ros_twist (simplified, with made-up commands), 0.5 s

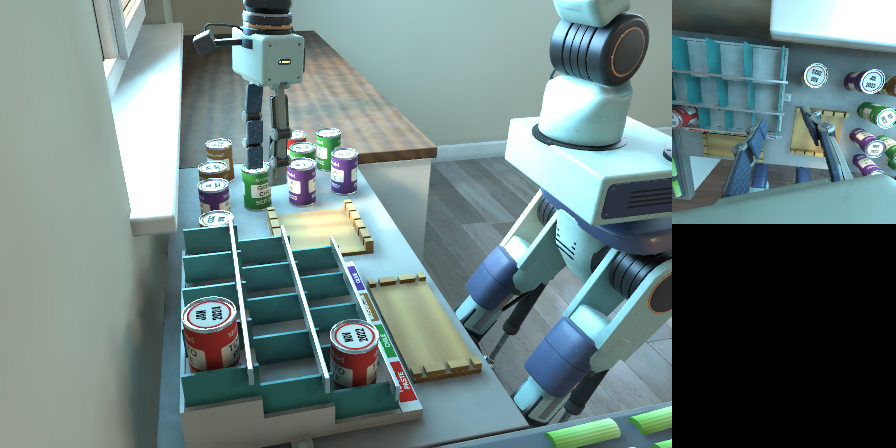R 558 25 980, 7 3 -100, 35 -94 0, 60. Base. Camera 635 792 1299, -20 -85 -48, -97 23 0

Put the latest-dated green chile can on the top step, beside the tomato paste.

twist: {linear: {x: -0.082, y: -0.251, z: -0.018}, angular: {x: -0.01, y: 0.05, z: 0.26}}
gripper: {position: 0.060}
cmd_vel: {linear: {x: 0.000, y: 0.000}, angular: {z: 0.000}}
